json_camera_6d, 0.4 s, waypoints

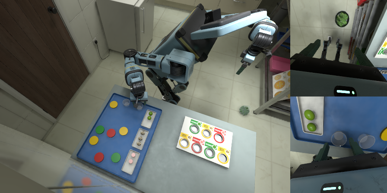R -40 50 1059, 0 50 87, -100 3 -2, 64. L 625 -196 984, 0 50 86, -52 74 -43, 110. Base. Camera 1009, 0 -50 -86
{"right": {"position": [-0.040, 0.050, 1.059], "rotation": [0.040, 0.865, -0.500, -0.999, 0.034, -0.022], "gripper": 0.064}, "left": {"position": [0.625, -0.196, 0.984], "rotation": [0.854, 0.448, -0.265, -0.521, 0.739, -0.428], "gripper": 0.110}, "base": [0.000, 0.000, 0.000]}

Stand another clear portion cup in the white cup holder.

{"right": {"position": [-0.042, 0.066, 1.081], "rotation": [0.040, 0.865, -0.500, -0.999, 0.033, -0.023], "gripper": 0.064}, "left": {"position": [0.625, -0.196, 0.984], "rotation": [0.854, 0.448, -0.265, -0.521, 0.739, -0.428], "gripper": 0.110}, "base": [0.000, 0.000, 0.000]}
